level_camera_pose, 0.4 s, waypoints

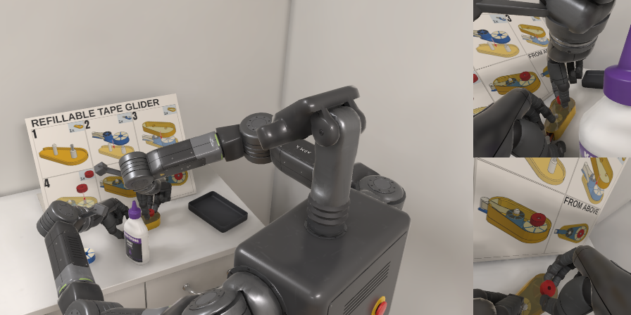R -193 854 1139, 0 100 0, 24 0 97, 18, tips 15 29 124, 24 63 125, 7 62 125, -10 40 63, -21 39 57. L -241 864 1074, 55 81 19, -8 28 -96, 19, tips 15 -23 124, 15 -70 126, 6 -44 74, -10 -40 66, -21 -39 60. Camera 894, 2 51 86, 100 -5 0
R452714535500600500524500597018t500500500i500500500m500500500r500500500l500500500 L440716519555581519492528404019t500500500i500500500m500500500r500500500l500500500

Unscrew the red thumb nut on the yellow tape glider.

R451714535500600500496500600004t501511497i499493498m499494498r500500496l500500497 L440718518555582518492526404018i500503500
